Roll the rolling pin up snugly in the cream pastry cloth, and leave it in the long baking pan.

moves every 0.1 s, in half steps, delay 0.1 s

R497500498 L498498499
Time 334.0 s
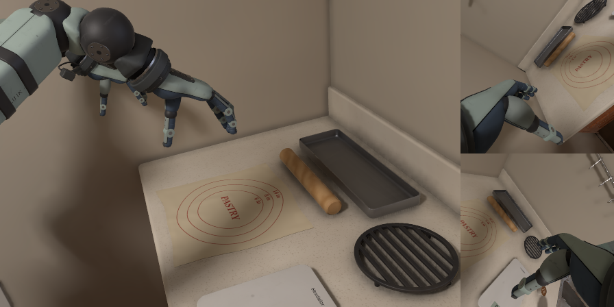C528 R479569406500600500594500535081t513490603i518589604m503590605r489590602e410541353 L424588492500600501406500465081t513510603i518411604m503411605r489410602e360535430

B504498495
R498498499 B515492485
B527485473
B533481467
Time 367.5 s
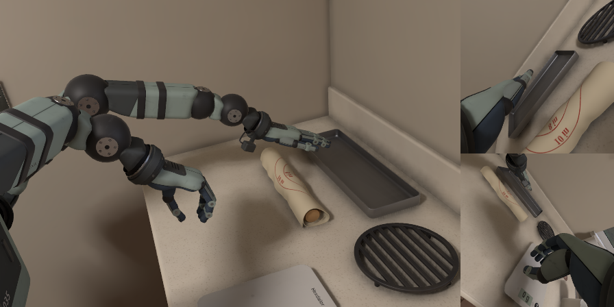C528 R470605402500600500597500526020t513523604i518555605m503555605r490556602e426543334 L521628471517598503403518483025t547413562i523379581m504371586r485378582e421566451

hold
L496498500 B501500500
L490498501 B503500499
L486498500 B505500498
L483500501 B507500497
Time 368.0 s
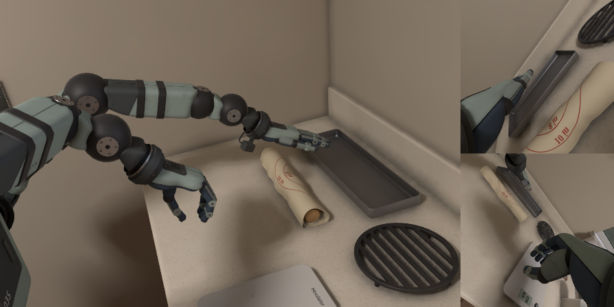C528 R471605402501600500597499525020t513523604i518555605m503555605r490556602e427543334 L521628471517598503403518483025t547413562i523379581m504371586r485378582e421565451

L478500500 B509501497
L473498502500498500500 B510501496
L470498502 B512500496
L467498503500498500500 B513500495
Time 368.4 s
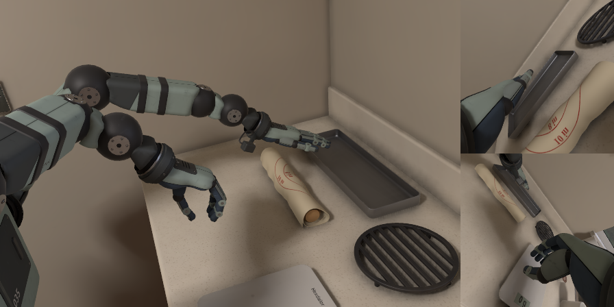C528 R475605402500600500597500524020t513523604i518555605m503555605r490556602e430543334 L521628471517598503403518483025t547413562i523379581m504371586r485378582e423561451

L466498502 B514501495
L462498500500498500500 B515501495
L460498503 B515500495
L460498503501498503500 B515500494
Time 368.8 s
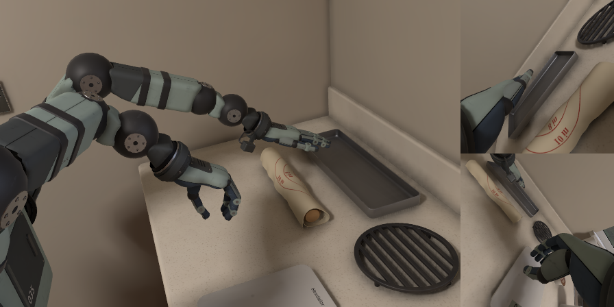C528 R482605402500600500597500523020t513523604i518555605m503555605r490556602e437543335 L521628472518598503403518483025t547413562i523379581m504371586r485378582e426554451

L461498501 B516501494
L461498501500498500500 B516501494
L462500504500496500500 B515501494
L465498504 B514501495
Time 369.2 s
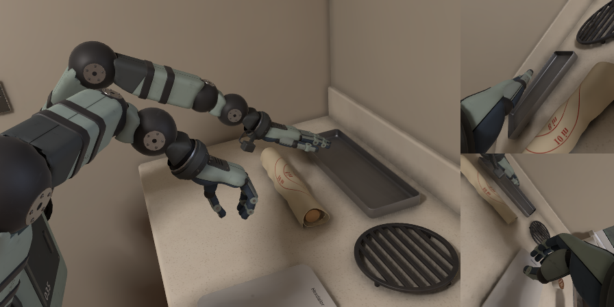C528 R489605402500600500598500521020t513523604i518555605m503555605r490556602e441543335 L521628471517599503403517483025t547413562i523379581m504371586r485378582e428551451

L466496502500498500500 B513501495
L468498501 B512500495
L471500501 B511500496
L477498499500498500500 B510500497
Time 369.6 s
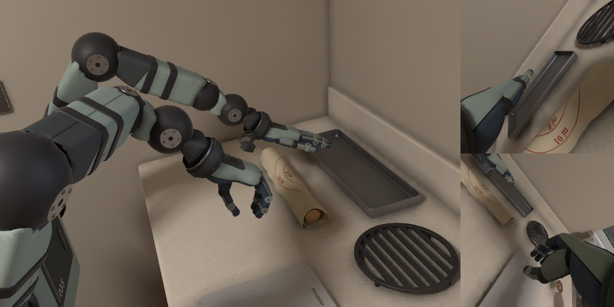C528 R494605401500600500598500520020t513523604i518555605m503555605r490556602e446543336 L521628471517599503403517483025t547413562i523379581m504371586r485378582e431547452

L481498500 B508500497
L484498499 B506500498
L487498499 B504501499
hold
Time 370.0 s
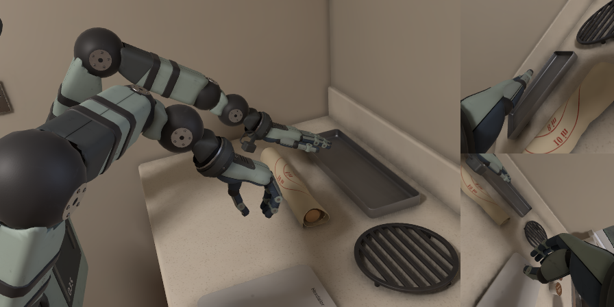C528 R498605401500600500598500519020t513523604i518555605m503555605r490556602e449543336 L521628471517599503403517483025t547413562i523379581m504371586r485378582e432545452

hold
L497498501
hold
hold
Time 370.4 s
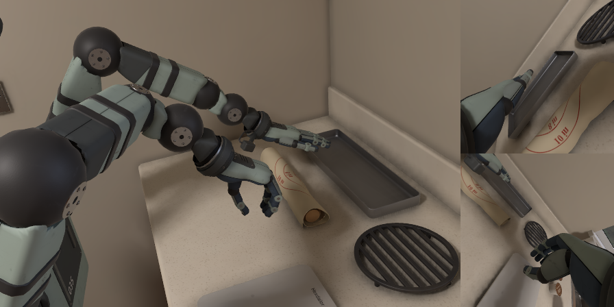C528 R498605401501600500598499519020t513523604i518555605m503555605r490556602e449543336 L521628472517598503403517483025t547413562i523379581m504371586r485378582e432545452

hold
hold
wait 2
Lt510508504i499505505m500502502
Lt519530519i497515514m500512510r501505505
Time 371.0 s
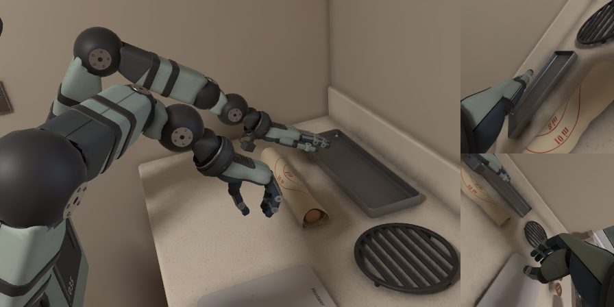C528 R498605401500600500598500519020t513523604i518555605m503555605r490556602e449543336 L521628472517599503403517483025t547413562i523379581m504371586r485378582e432545452

Lt510555533i496522518m500526516r502514512
Lt480574538i497522516m499528515r503519515
Lt454570525i498514509m500526509r503519512
Lt458544510i499511505m500515504r502514507
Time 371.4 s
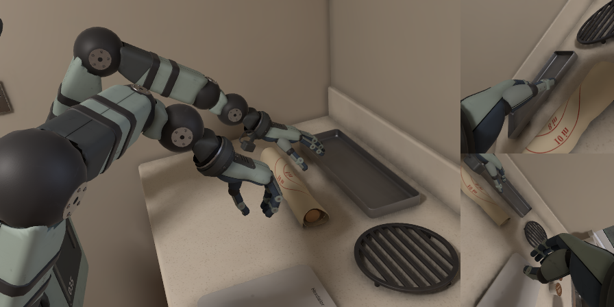C528 R498605401500600500598500519020t513523604i518555605m503555605r490556602e449543336 L521628472517599503403517483062t552475601i519403601m503399603r488394596e432545452

Lt475525499m500508501r501512505
Lt490511497r501508503
L498502499t493501499i500501500m500503500r501507502
L494520501i500502500m500505500r500507500
